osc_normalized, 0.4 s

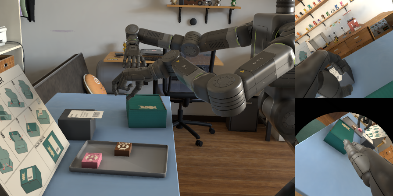R 559 -351 977, -1 16 -99, -8 98 17, 30, tips 56 103 74, 26 144 97, 5 153 102, -17 145 97, -40 123 85. L 578 68 990, 44 -11 -89, -90 -4 -44, 31, tips 15 -24 124, 24 -70 125, 6 -69 125, -10 -40 66, -22 -39 60. Base. Camera 456 1342 1341, 2 -96 -27, -100 -3 3

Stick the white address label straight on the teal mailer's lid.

[0.000, 0.000, 0.000, 0.000, 0.000, 0.000, 0.38, 0.000, 0.000, 0.000, 0.000, 0.000, 0.000, 0.000, 0.000, 0.000, 0.000, 0.000, 0.000, 0.000, 0.000, 0.000, 0.082, 0.336, 0.042, 0.125, -0.364, 0.086, 0.36, 0.000, 0.000, 0.000, 0.000, 0.000, 0.000, 0.000, 0.000, 0.000, 0.000, 0.000, 0.000, 0.000, 0.000, 0.000, 0.000, 0.000, 0.000]
